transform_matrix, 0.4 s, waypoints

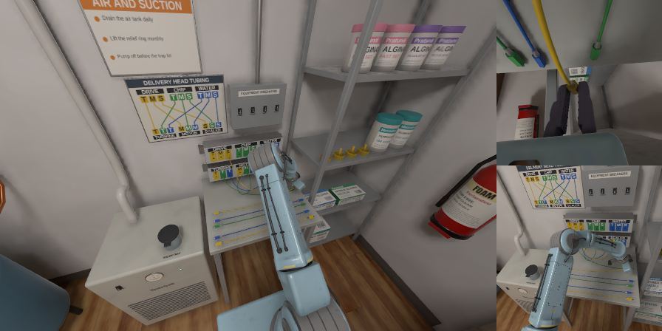R 617 -302 72, 10 -47 -88, 98 21 0, 13. Camera 23 160 735, 77 -23 -59, -29 -96 0
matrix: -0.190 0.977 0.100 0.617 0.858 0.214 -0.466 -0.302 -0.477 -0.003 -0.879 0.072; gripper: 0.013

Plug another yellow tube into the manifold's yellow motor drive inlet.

matrix: -0.599 0.764 0.238 0.613 0.711 0.645 -0.281 -0.264 -0.368 0.000 -0.930 0.109; gripper: 0.000
